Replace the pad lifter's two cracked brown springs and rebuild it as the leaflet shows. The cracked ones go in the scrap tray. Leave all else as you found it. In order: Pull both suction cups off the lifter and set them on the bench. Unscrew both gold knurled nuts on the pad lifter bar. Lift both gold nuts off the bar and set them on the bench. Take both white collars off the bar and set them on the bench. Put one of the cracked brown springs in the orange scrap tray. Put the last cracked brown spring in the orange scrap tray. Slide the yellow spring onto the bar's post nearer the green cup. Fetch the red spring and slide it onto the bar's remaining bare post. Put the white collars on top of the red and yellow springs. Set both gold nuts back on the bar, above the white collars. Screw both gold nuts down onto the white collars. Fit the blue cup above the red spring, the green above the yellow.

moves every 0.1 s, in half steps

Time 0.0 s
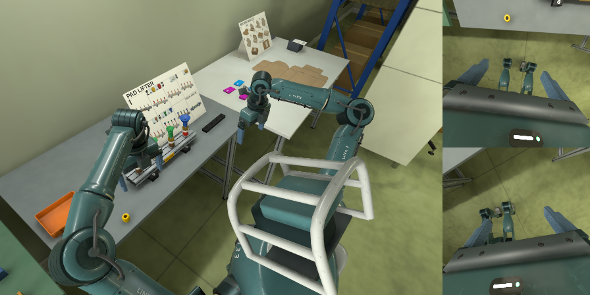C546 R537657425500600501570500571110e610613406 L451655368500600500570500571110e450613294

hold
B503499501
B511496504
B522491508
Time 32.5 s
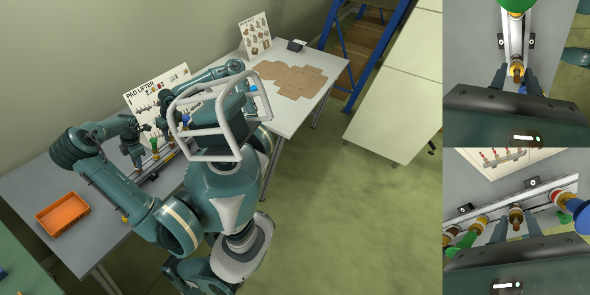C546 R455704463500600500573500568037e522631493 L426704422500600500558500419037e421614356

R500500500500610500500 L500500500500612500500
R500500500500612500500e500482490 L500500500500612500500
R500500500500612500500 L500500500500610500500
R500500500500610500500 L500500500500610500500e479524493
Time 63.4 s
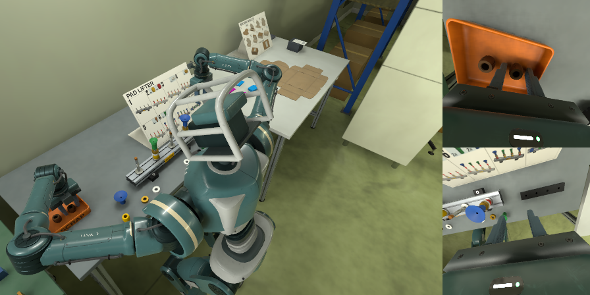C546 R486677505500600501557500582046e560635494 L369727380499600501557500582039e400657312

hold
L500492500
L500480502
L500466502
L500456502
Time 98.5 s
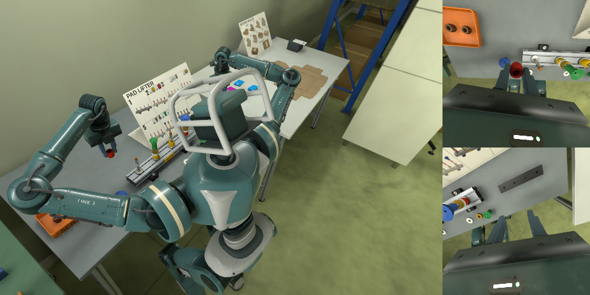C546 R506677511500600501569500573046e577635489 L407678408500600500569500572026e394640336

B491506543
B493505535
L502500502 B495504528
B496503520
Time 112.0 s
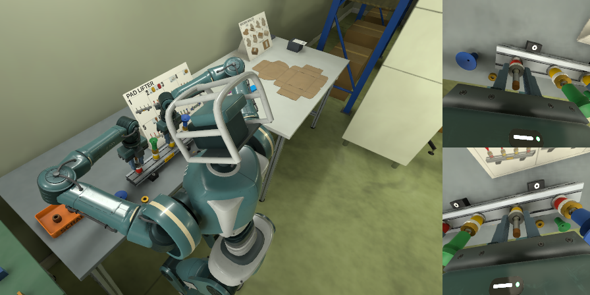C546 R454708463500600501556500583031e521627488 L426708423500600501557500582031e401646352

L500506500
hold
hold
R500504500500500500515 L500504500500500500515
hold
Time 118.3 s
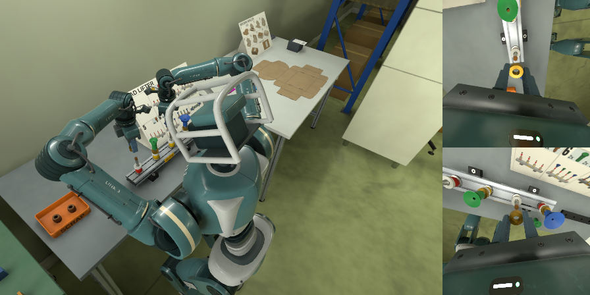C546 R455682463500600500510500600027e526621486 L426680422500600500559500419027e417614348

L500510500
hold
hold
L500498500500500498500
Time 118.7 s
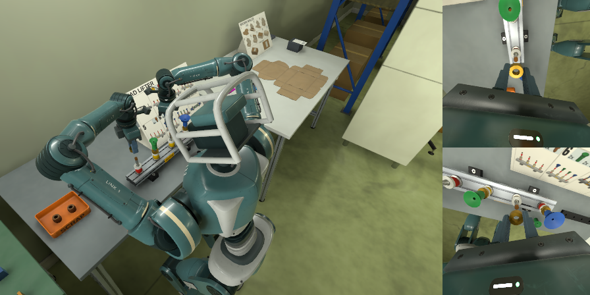C546 R455682463500600500510500600027e526621486 L426682422499600500560501420027e417615348

hold
R500504500 L500504500
R500522502 L500522502
R500540502 L499542504e498506512
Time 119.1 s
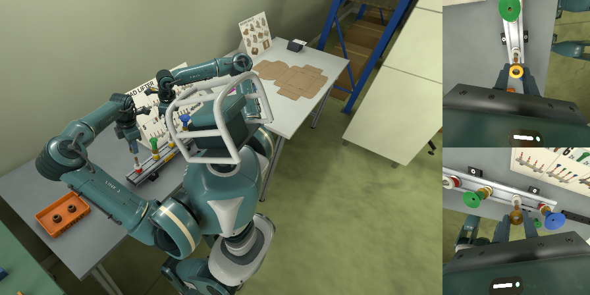C546 R455684463499600501510499600027e526622486 L426683422500600501560500420027e416615349

R500548502 L500550502e496508514
R500546502 L500546500e492512511
R500536500 L500536500
R500524500 L500526500
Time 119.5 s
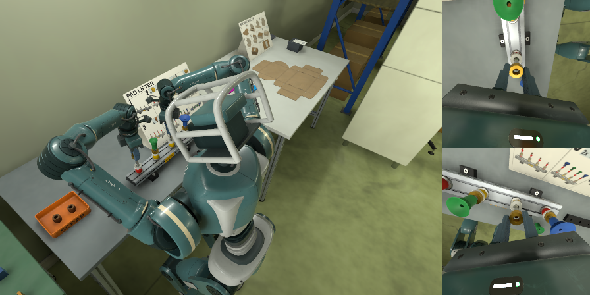C546 R455693463500600501510500600027e525624488 L426693423500600500560500420027e415618351

R500512500
R500504500500498500500 L502502500
hold
hold
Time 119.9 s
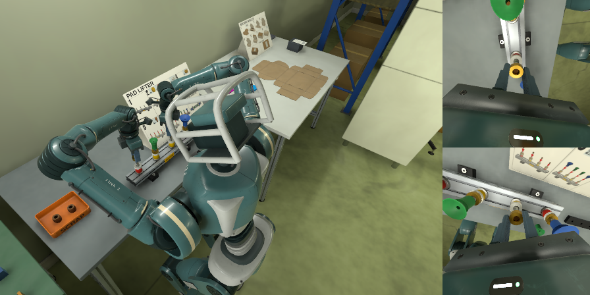C546 R455695463500600500509500600027e524625488 L426695423500600500560500420027e414618351

R500512500 L500512500
R500524500 L498526500
R500532500 L498532500
R500532500 L500532502
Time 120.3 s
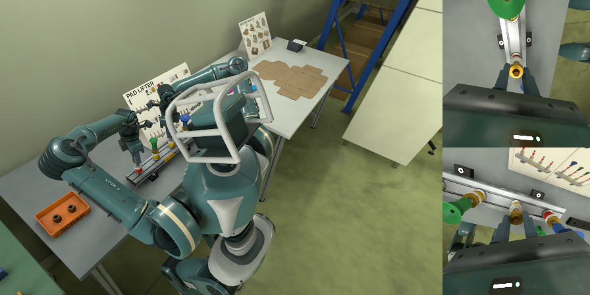C546 R454699463500600500509500600027e523626489 L426699423500600500560500420027e414620352

R500530500 L500530500
R500524500e495514505 L500524500
R500514500 L500514500
hold
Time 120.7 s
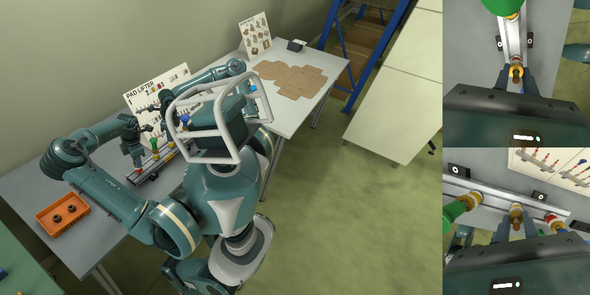C546 R455704463500600500509500600027e522629489 L426704423500600501560501420027e413621354

hold
R500502500500546500500
R502500500500594500500 L500504502500508500500
R502500500500610500500e500478488 L500502500500546500500
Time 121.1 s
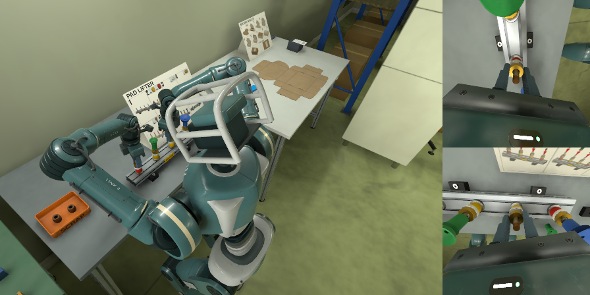C546 R455704463500600500542500591027e522626488 L426704423500600500558500419027e413622354

R502500500500612500500e500484490 L498500500500588500500
R502500500500612500500e500496498 L498500500500608500500
R502500500500612500500e500500500 L498500500500612500500
R502500500500614500500e502502502 L498500502502614500500
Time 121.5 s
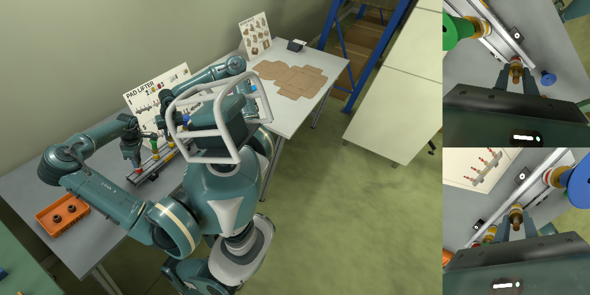C546 R455704463500600500595500530027e522624487 L426704422500600500489500401027e409627353

R500500500500612500500 L498500502502612500500
R500500500500612500500e500500500 L498500502502612500500
R500500500500612500500e502502502 L500500502502612500500
R500500500500612502500e501506504 L499500504502612500500
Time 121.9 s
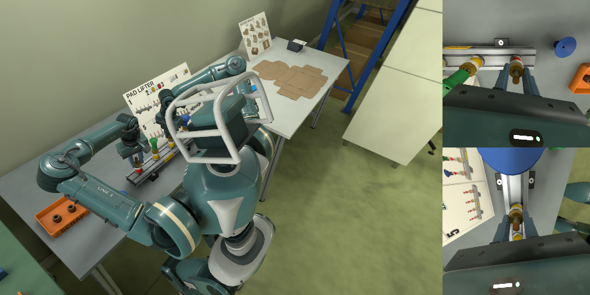C546 R455704463500600500587500450027e522624487 L426704422500600500419500441027e406633352

R500500500500612500500e500498500 L499500504502612500500
R500500500500610500500e500500500 L499500504502610500500
R500500500500612502500e500498498 L499500504502612498500
R500500500500612502500e500502500 L501500504502612500500
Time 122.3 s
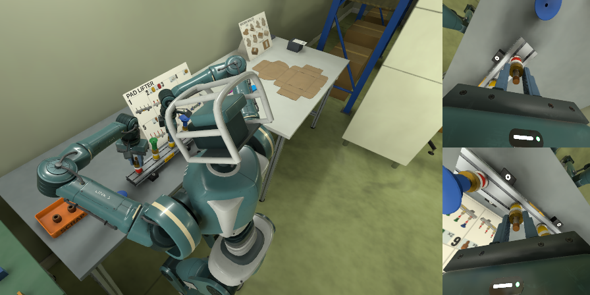C546 R455704463500600500521500402027e522624487 L426704422500600500402500520027e404637352

R500500500502612500500e498500500 L501500504502612500500
R500500500500612500500e500504502 L501500504500612498500
R500500500500612500500e498500500 L501500504502612498500
R500500502502612500500e497494495 L502500502502614498500
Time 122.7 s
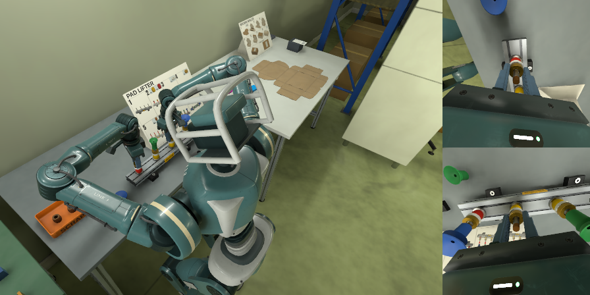C546 R455704463500600500442500419027e522625487 L426704422499600500449500586027e402642351

R500500502502612500500e498500498 L504500503500612498500
R500500502500614500500e500500498 L504500503500612500500
R500500502500612500500e500502502 L504500503500612498500
R500500502502610500500 L504500503500612498500
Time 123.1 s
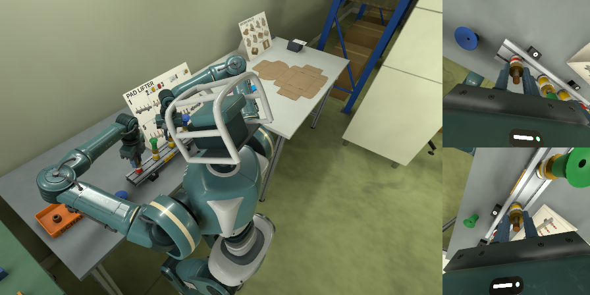C546 R455704463500600500401500488027e522624487 L426704422499600500530500596027e401645352

R500500502500612500500e497488491 L502498500500612500500e498510500
R500500502500612500500e499494496 L502498500500612500500
R502500502502606500500e500498498 L502498500500610500500
R502500502502576500500 L502498500500604500500
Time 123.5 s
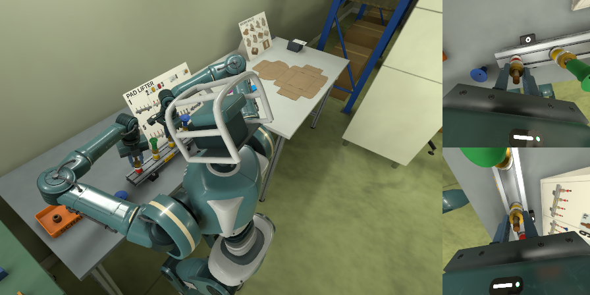C546 R455704463500600500418499557027e522623486 L426704423499600500586500551027e401648352

R502500502500538500500e500500500 L502498500500588500500
R502500502500514500500 L502498500500554500500
L500498500500520500500
hold
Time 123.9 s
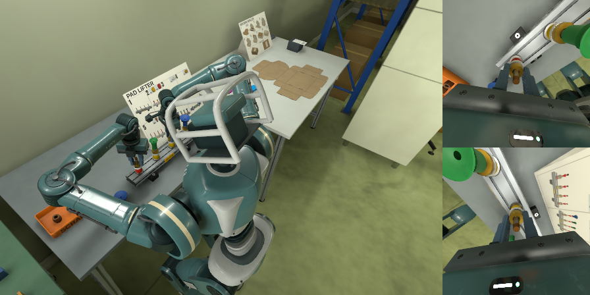C546 R455704463500600500436499577027e522623486 L426704423500600500600500501027e400650352

hold
R502500502500500500510 L500498500500498500510
hold
hold
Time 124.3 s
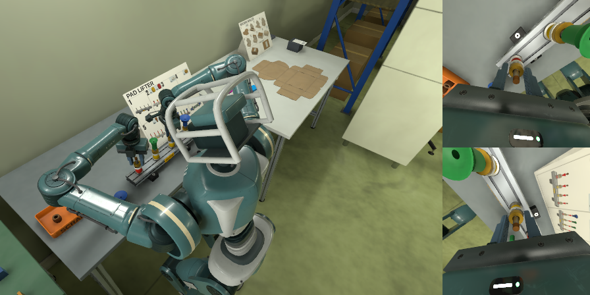C546 R455704463500600500436500577037e522623486 L426704423500600500600500501037e400649352

hold
L500502500500492500500
L500502500500454500500
R500500498500492500500 L502500500500414500500
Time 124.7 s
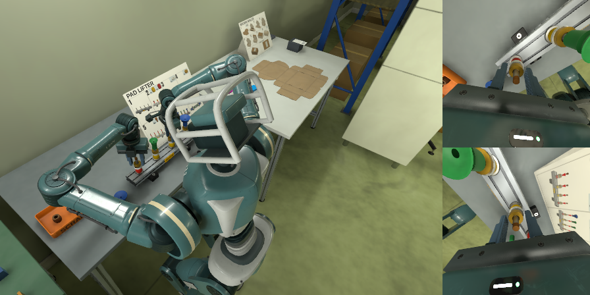C546 R455704463500600500436499577037e522623486 L426704423499600500599500516037e400649352

R500500498500454500500 L502500500500394500500e504480499
R500500500500412500500 L500500500500388500500
R500500502500392500500e500524514 L498500500500386498500
R500500500502390500500 L500500500500388498500
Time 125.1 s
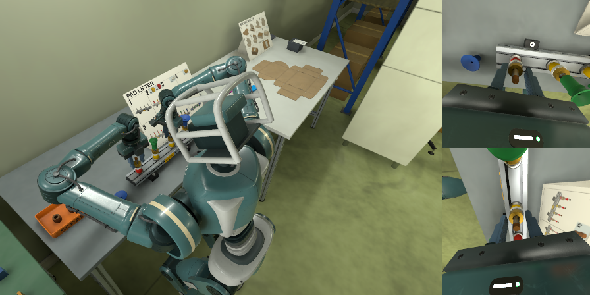C546 R455704463500600500406500533037e522626488 L426704423500600501556500583037e401646352

R500500500502388500500e502524514 L500500500500390500500
R500500500500388500500 L500500500500388500500
R500502502500390500500e500524512 L500500500500388500500
R500500500500388500500 L500500498500388500500
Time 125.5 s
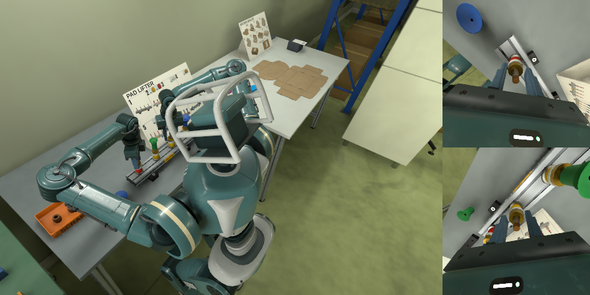C546 R455704463499600501412500453037e523631491 L426704423500600500476499597037e402643352

R500500500500388498500e500522510 L500500500500390500500
R500500500500386498500 L500500500500388500500e508478501
R500500500500388500500e498498498 L500500500500388498500
R500500500500390500500 L500498500500388500500
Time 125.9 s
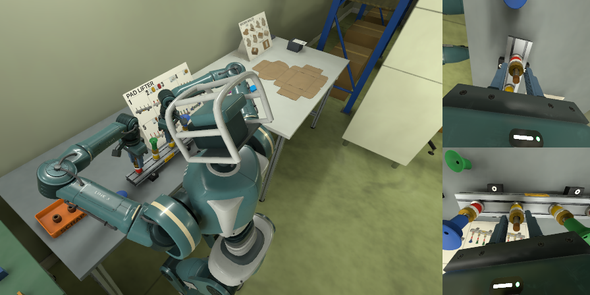C546 R455704463500600500476500403037e523634492 L426704423500600501413499549037e403639351

R500500498500388500500 L500500498500386500500
R500500500500388500500e500500500 L500500500500388500500
R500500500500388500500 L500500500500390500500
R500500500500388500500 L500500500500390500500e512476502
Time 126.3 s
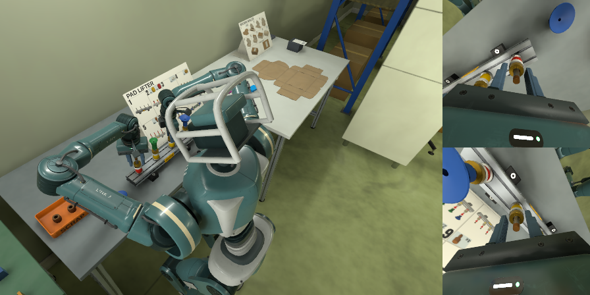C546 R455704463500600501556501417037e523633492 L426704423500600501405500468037e405635352

R500500500500388500500e500498498 L500500500500388500500
R500500500500388500500 L500500502500388500500
R500498500500388500500 L500500500500388500500
R500502500500388498500e498498500 L500500500500388498500
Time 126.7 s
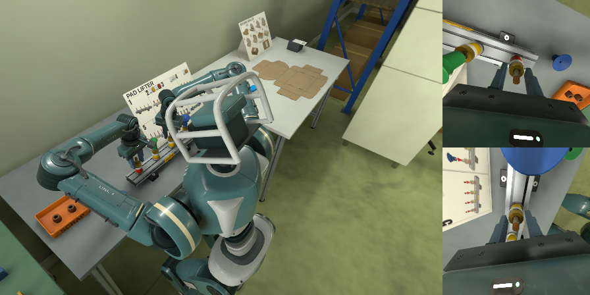C546 R455704463499600501599501487037e523634492 L426704423499600501461500408037e407630352

R500500500500390498500 L500500500500390498500
R500500500500388500500e498496498 L500500498498388500500
R500500500500388500500 L500500500498388500500
R500500500500388500500 L500500500500394500500e523468508
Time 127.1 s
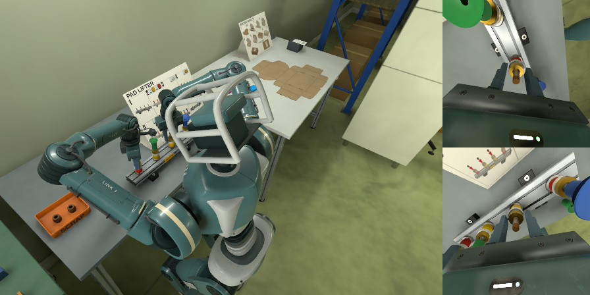C546 R455704463499600501577500564037e523633492 L426704423500600500541500409037e411624353

R500500500500388498500e498498498 L500500500500426500500
R500500500500396498500 L500500500500462500500
R500498500500426500500 L498500500500484500500
R500500500500462500500 L500500500
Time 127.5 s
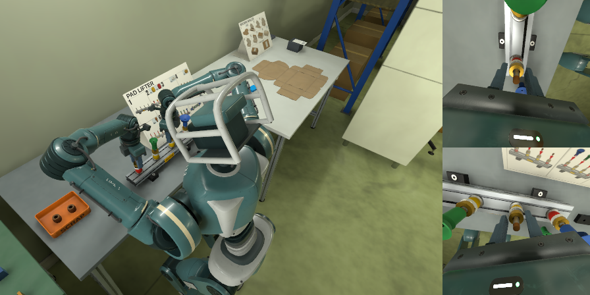C546 R455704463500600501516500599037e523634492 L426704423500600501572501431037e413621354

R500502500500486500500
R500500500500496500500
hold
R500500500500500500463 L500500500500500500463
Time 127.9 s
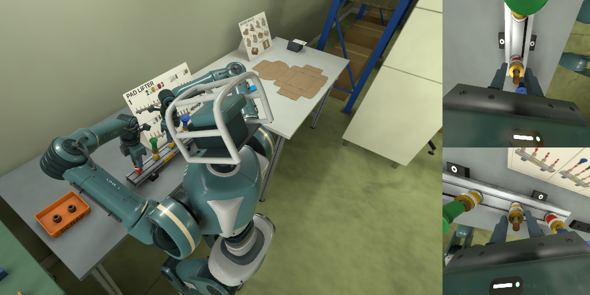C546 R455704463500600501509500600037e523634492 L426704423500600501572501430037e413621354

hold
hold
hold
hold
hold
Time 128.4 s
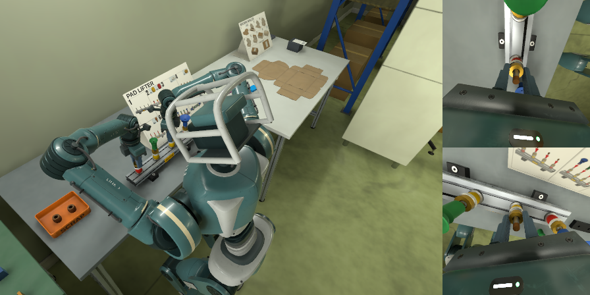C546 R455704463500600500509500600027e523634492 L426704423500600501572501430027e413621354

R500500500500548500500
R500500500500594500500 L500500500500508500500
R500500500500610500500 L500500500500548500500
R500500500500610500500 L500500500500588500500
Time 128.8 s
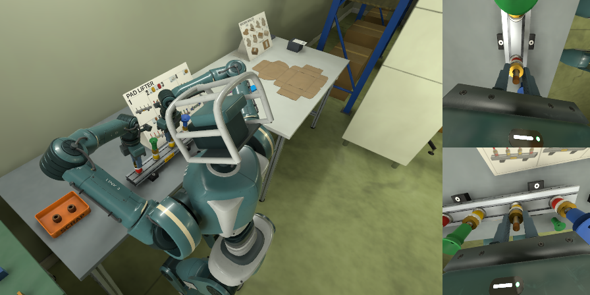C546 R455704463500600500559500581027e523630490 L426704423500600500561500421027e412622354

R500500500500612500500e500480490 L500500500500608500500
R500500500500612500500 L500500500500610500500
R500500500500612500500 L500500500502612500500
R500500500500612500500e498480488 L500500502502612500500
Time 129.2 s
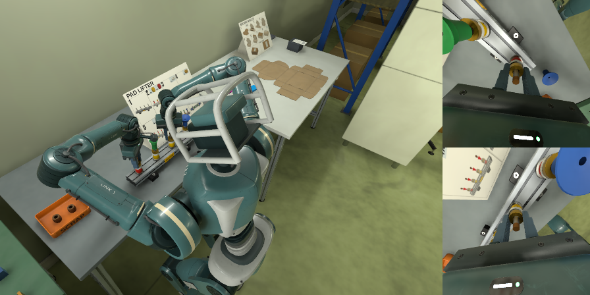C546 R455704463500600500599500511027e522625488 L426704422500600500485500401027e408629352

R500500500502612500500e500498500 L500500502500614500500
R500500500500612500500 L500500502502612500500
R500500500500612502500e500498498 L500500502502610500500e490518497
R500500500500612500500e502500500 L500500502502610500500
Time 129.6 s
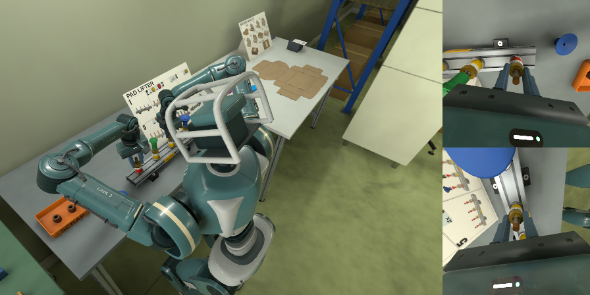C546 R455704463500600500581500441027e522624487 L426704422500600500422500437027e405634352

R500500500500612500500e502504502 L500500502502612500500
R500500500500612500500e502500502 L500500502502612500500
R500500500500612502500e500496498 L500500502500614500500
R500500500502612500500e500498500 L502500502500614500500
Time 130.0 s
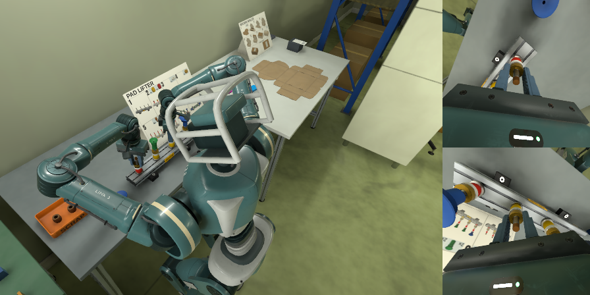C546 R455704463500600500500500400027e522624487 L426704422499600500403499526027e404638352

R500500500500610500500e500500500 L502500502502610498500
R500500500500612500500e502502502 L502498502502612498500
R500500500500612500500e500500500 L502498502500612498500
R500500500500612500500e502504502 L502498502500612500500
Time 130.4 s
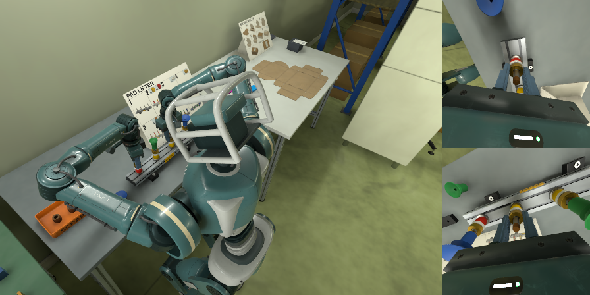C546 R455704463500600500426500433027e522624487 L426704422499600500454500589027e402642351

R500500500500612500500 L502498502500610498500
R500500500500612500500e499488492 L502498502500612498500
R500500500502612500500e499494496 L502498502502612500500
R500500500500612500500e500498500 L502498502500612500500
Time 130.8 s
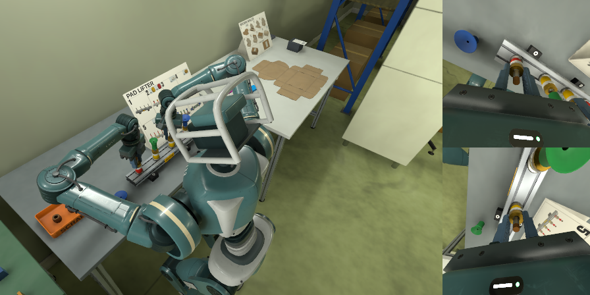C546 R455704463500600500400500510027e522623486 L426705422499600500535500594027e401646352

R500500500500612500500e500498500 L502498502500612500500
R500500500500606500500e500500500 L502498500500612500500
R500500500500578500500e500500500 L502498500500614500500
R500500500500544500500 L502498500500608500500
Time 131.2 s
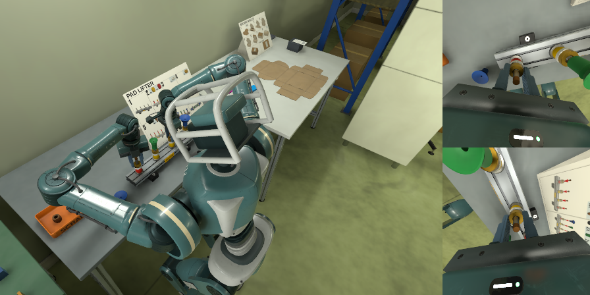C546 R455704463500600500432500573027e522623486 L426705423499600500593501537027e400649352

R500500500500520500500 L502498500500592500500
L502498500500568500500e500502500
L500498500500538500500
L500498500500514500500
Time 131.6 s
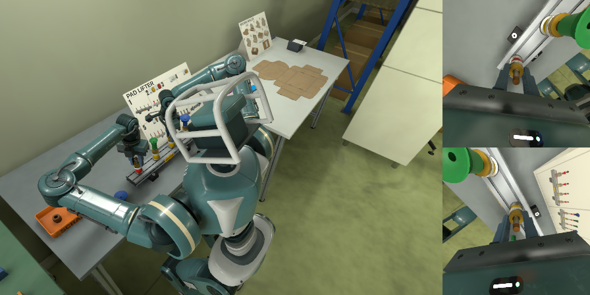C546 R455704463500600500439500579027e522622486 L426705423499600500599501486027e400650352

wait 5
L500496500
hold
hold
R500500500500500500510 L500496500500500500510
hold
